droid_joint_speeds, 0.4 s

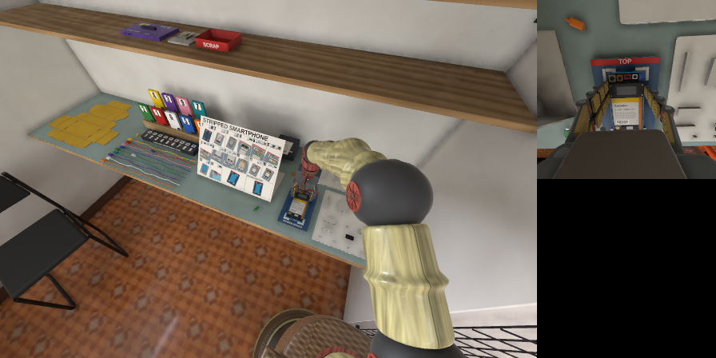R joints -34 21 35 75 1 48 25, 556 357 840, 0 1 -100, 15 -99 -1, 71. Torso joints 130. Camera 42 234 1613, 52 31 -79, 52 -86 0

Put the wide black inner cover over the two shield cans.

[0.00, 0.00, 0.00, 0.00, 0.00, 0.00, 0.01, 0.35, 0.000]
